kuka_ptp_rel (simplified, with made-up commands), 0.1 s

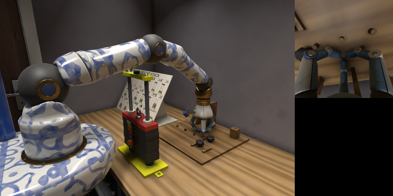R joints -4 71 1 53 -1 54 -41, 683 41 9, 2 0 -100, 70 72 2, 18, tips 0 -19 132, 15 8 132, -14 8 132. Torso joints 577. Base. Camera 31 -518 431, 51 81 -28, 84 -54 -3

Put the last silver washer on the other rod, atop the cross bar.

PTP_REL {A1 0.00, A2 -0.23, A3 0.01, A4 0.09, A5 0.00, A6 0.15, A7 0.00}
GRIP(3.3)
